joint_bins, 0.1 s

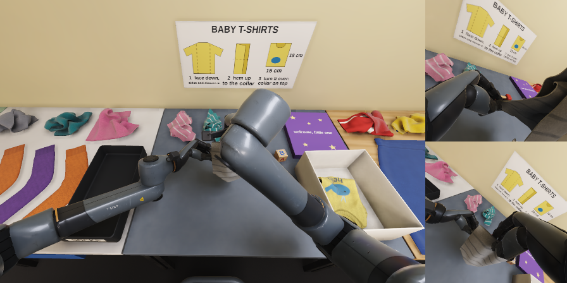R joints 27 18 -38 135 7 -115 47, 457 -53 269, 0 -1 -100, 100 8 0, 0, tips 16 43 121, 25 59 124, 6 59 125, -13 53 121. L joints 22 51 -60 104 -20 -4 142, 524 -5 135, -1 -91 -41, -100 1 0, 0, tips 15 -40 124, 24 -53 125, 6 -51 126, -13 -48 121. Torso joints 686. Base. Head 0 49. Camera 128 0 658, 66 0 -75, 0 -100 0

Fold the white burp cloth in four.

129 130 127 128 131 128 131 0 128 128 128 128 128 128 128 128 128 128 128 128 128 128 128 128 128 128 128 0 128 128 128 128 128 128 128 128 128 128 128 128 128 128 128 128 128 128
